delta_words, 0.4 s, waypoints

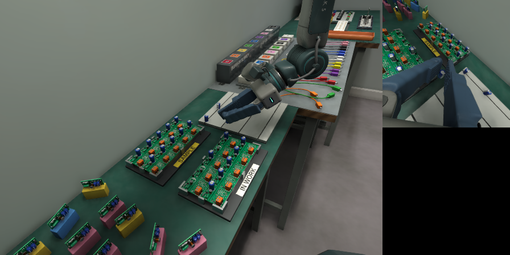R 65 349 528, -84 53 -8, -9 -1 100, 11. Base. Camera 424, -5 59 81, 100 9 0

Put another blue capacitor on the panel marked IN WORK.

R left 31 down 11 near 65 tipaway 0 close 11 B500500500
